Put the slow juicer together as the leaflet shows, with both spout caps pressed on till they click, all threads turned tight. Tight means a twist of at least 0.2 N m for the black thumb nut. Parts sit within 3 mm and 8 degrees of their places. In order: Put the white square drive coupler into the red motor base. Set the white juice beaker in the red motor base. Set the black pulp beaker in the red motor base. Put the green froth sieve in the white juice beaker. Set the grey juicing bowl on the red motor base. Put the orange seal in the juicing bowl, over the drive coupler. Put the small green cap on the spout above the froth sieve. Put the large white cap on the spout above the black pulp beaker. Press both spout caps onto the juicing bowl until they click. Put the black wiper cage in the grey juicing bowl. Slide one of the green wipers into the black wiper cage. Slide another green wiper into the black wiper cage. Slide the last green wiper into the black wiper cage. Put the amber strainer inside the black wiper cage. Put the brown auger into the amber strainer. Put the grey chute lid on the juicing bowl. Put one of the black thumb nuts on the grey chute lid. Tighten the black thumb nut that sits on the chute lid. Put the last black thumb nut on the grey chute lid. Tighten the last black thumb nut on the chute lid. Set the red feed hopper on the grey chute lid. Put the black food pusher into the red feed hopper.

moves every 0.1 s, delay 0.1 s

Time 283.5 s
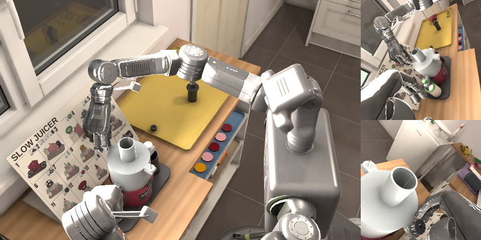C548 R444736440500600500492500400033t515522624i524571626m506571625r490540566l479539560e510705497 L464703356500600501507500400032t515477624i524430625m506430625r490460566l478461559e506709300

R502499500500484500500
hold
hold
hold
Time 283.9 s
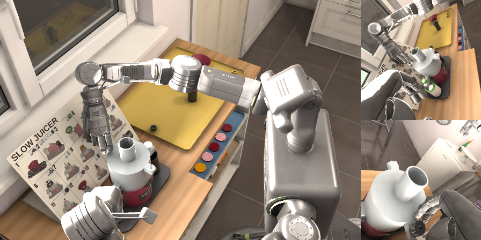C548 R444736439500600499522499402033t515522624i524571626m506571625r490540566l479539560e506706486 L464703356500600501507501400032t515477624i524430625m506430625r490460566l478461559e506709300

Rt500504500i500496500m501497500
Rt500509500i500490500m501491500
Rt500503500i500498500m500499500
Rt501512497i499494498m499494498r500500498l500500498
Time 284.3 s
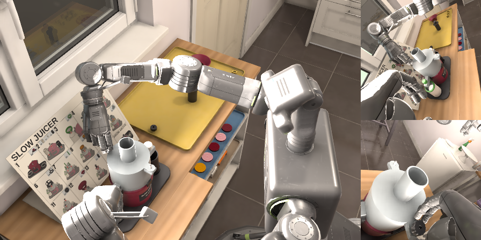C548 R444736439500600500522499402026t515526624i524567626m507568625r490540566l479539560e506705486 L464703356500600501507501400032t515477624i524430625m506430625r490460566l478461559e506709300

Rt502522493i498490497m499491496r500500497
Rt503528489i498486495m500487495r500500497l501500497
Ri498487496r500500497
R502499500500503500500t503527490i498486496m500488496r500500497l501501497
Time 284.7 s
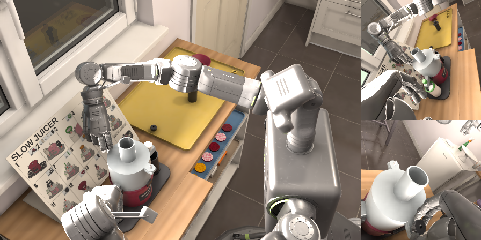C548 R444736440500600500522500402018t515531624i524564625m506564624r490540563l479539557e506705486 L464703356500600501507501400032t515477624i524430625m506430625r490460566l478461559e506709300

R502499500500518500500r500500497e509499524
R502499501501535500500m499488495r500500497l500500498
R502499502500547501500r500501497l500500498
R502499502500551501500t503525490i498487495l500500498e525487543
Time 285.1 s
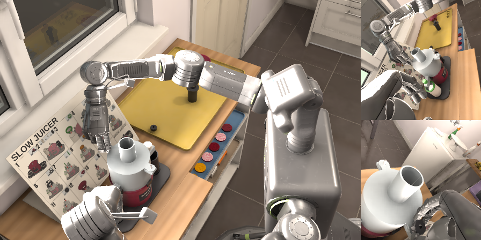C548 R444736439501600501498501400018t515531624i524564625m506564625r490540560l479540554e509705494 L464703356500600501507501400032t515477624i524430625m506430625r490460566l478461559e506708300

R501499501499552501500
R501499501499550500500t503524491i498488496m500489496r499501498l500501499e519472519
R501499501499549501500
R501499500500548501500t503526490i498487496m500489495r500501499l500501499
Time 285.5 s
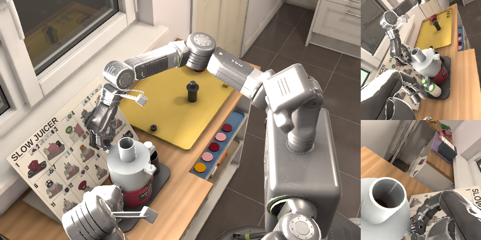C548 R444736439501600500434501425018t515531624i524563625m506564624r490541557l479540552e518698508 L464703356500600501507501400032t515477624i524430625m506430625r490460566l478461559e506709300

R501499500500547500500
R501499500499549500500t503525490r500502499l500501499e499470478
R501499500499553500500
R501499500500557500500e490474457
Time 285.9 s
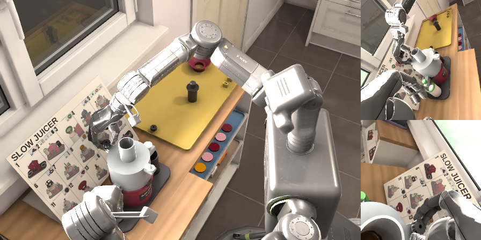C548 R444736439500600500402500483018t515531624i524564625m506564624r490542556l478541551e520686504 L464703356500600501507501400032t515477624i524430625m506430625r490460566l478461559e506709300

R500499500500559500500
R500499501500560500500e484489444
R501499501500559500500
R501499501500559500500
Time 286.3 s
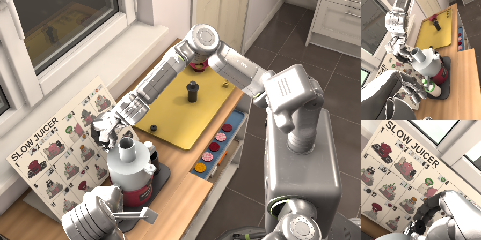C548 R444736439500600499419500559018t515530624i524563625m506564624r490543556l478542551e515678486 L464703356500600501507501400032t515477624i524430625m506430625r490460566l478461559e506709300

R501499501500559500500
R501499501500553499500e481532452
R502499501500538499500
R502499502499525499500
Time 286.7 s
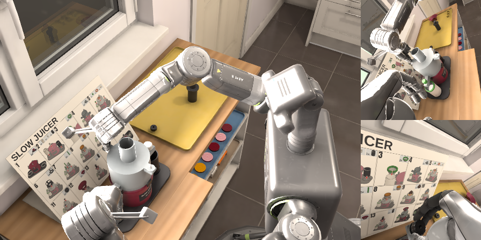C548 R444736439499600500485499599018t515530624i524563625m506564624r490543556l478542551e508684465 L464703356500600501507501400032t515477624i524430625m506430625r490460566l478461559e506708300

R502499502500518500500e498509478
R502500502500517500500e500504473
R502500502500517499500e503502467
R502500502500517499500e504505465
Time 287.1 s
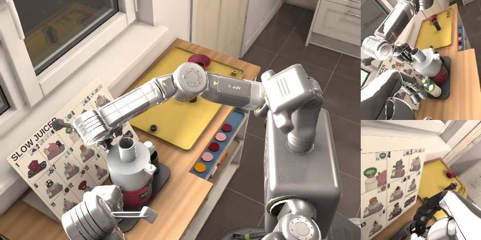C548 R444736439500600500517500599018t515530624i524563625m506564624r490543556l478542551e507689456 L464703356500600501507501400032t515477624i524430625m506430625r490460566l478461559e506708300

R502499501500514500500t504526490m499490496e504507469
R502498501
hold
R502499501499500500500
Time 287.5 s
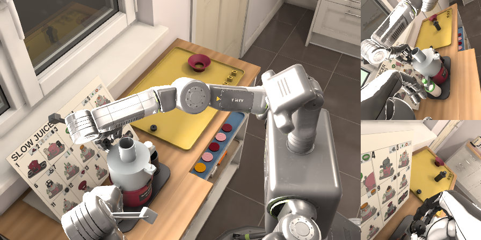C548 R444736439500600501535499594018t515531624i524563625m505564624r490543556l478542551e508690445 L464703356500600501507501400032t515477624i524430625m506430625r490460566l478461559e506708300

hold
Rt503521493i498490497m500491497
Rt501508498i499496499m500497499
Rt500499500i500501500m500501500
Rt500499500i500501500
R502499501500499500500t500499500i500501500m500502500
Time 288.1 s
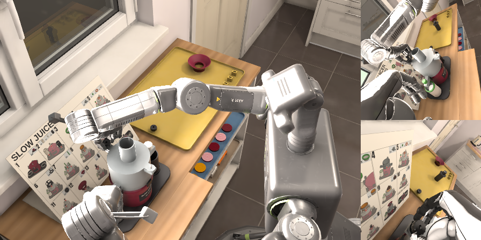C548 R444736439500600500535500594020t515529624i524565625m505565625r490543556l478542551e508690445 L464703356500600501507501400032t515477624i524430625m506430625r490460566l478461559e506708300

R502500502500489500500t500498500i500502500m500502500
R502500502500477500500t500495500i500505500m500505500r500499501l500500501e505476528
R503498502500469500500t500494500i500505500m500505500r500498504l500498504e505476539
R503498501499462500500t500496500m501503500l500499503e504484548
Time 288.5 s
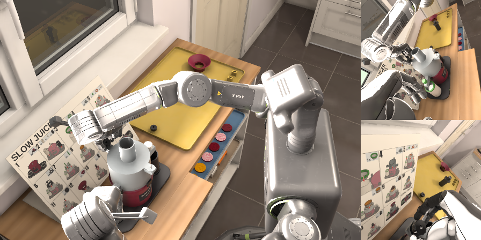C548 R444737439500600501520499598026t515526624i524568626m505568625r490543556l478542551e509685450 L464703356500600501507501400032t515477624i524430625m506430625r490460566l478461559e506708300

R502498501499454501500r500499506l501498505
R502499501500449501500m501500501l501500503
R502498501500446500500r500500504l500500503
R502498501500446500500l500500502
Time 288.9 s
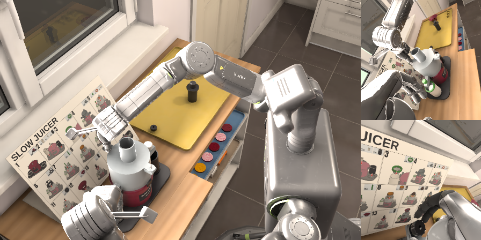C548 R444736440500600500460500592033t515523624i524571626m506571625r490541562l478540556e512677470 L464703356500600501507501400032t515477624i524430625m506430625r490460566l478461559e506708300

R501499502499446500500r500500502
R501499502499446500500
R501500502500447500500r500499501l501500501e512515547
R501500502500448500500r500499501
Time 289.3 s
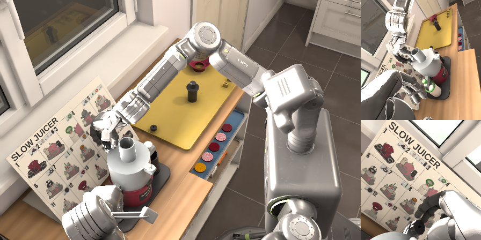C548 R444736440500600500408500538033t515522624i524571626m506571626r490541565l478540558e518677491 L464703356500600501507501400032t515477624i524430625m506430625r490460566l478461559e506708300

R501500501499449500500
R500500501499451499500e503528527
R499501502499452499500
R499500501499454500500
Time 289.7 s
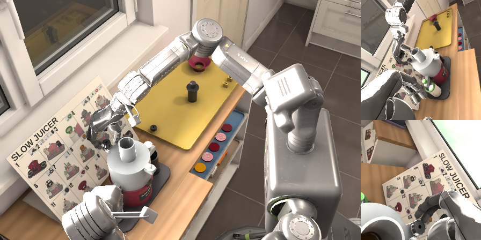C548 R444736440500600500405500467033t515522624i524571626m506571626r490540566l479540559e521686506 L464703356500600501507501400032t515477624i524430625m506430625r490460566l478461559e506709300

R500500501499454500500
R500500501500453500500
R500501500500450500500
R501500500500448500500
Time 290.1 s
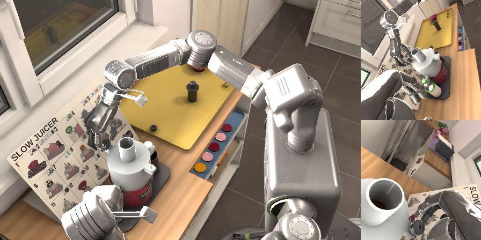C548 R444736440500600500445500417033t515522624i524571626m506571626r490540566l479540559e517699507 L464703356500600501507501400032t515477624i524430625m506430625r490460566l478461559e506709300

R501500500500451500500
R501499499500456500500
R501499499501462500500
R502499500501476500500
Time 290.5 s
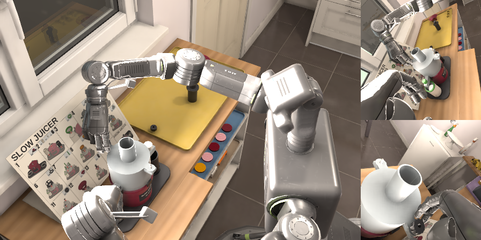C548 R443736440500600499509499400033t515522624i524571626m506571626r490540566l479540559e507705491 L464703356500600501507500400032t515477624i524430625m506430625r490460566l478461559e506709300

hold
hold
hold
R502499501i500499500m500499500
